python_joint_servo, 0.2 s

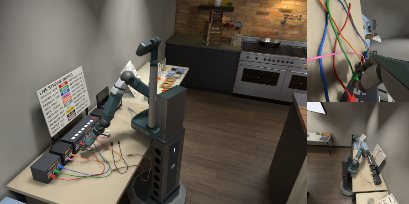R joints -75 37 117 -26 -52, 232 559 901, 56 25 -79, -40 92 1, 5, tips 15 33 124, 16 63 125, 6 45 63. Torso joints 647. Base. Camera -1023 1308 2043, 57 -67 -48, -75 -66 3
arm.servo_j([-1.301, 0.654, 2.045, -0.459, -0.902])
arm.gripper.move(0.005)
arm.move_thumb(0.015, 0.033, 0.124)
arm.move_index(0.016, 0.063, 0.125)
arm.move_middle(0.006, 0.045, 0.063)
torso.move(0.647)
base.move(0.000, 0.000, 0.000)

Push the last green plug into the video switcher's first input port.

arm.servo_j([-1.297, 0.656, 2.042, -0.462, -0.904])
arm.gripper.move(0.000)
arm.move_thumb(0.019, 0.059, 0.114)
arm.move_index(0.020, 0.036, 0.114)
base.move(0.000, 0.000, 0.001)
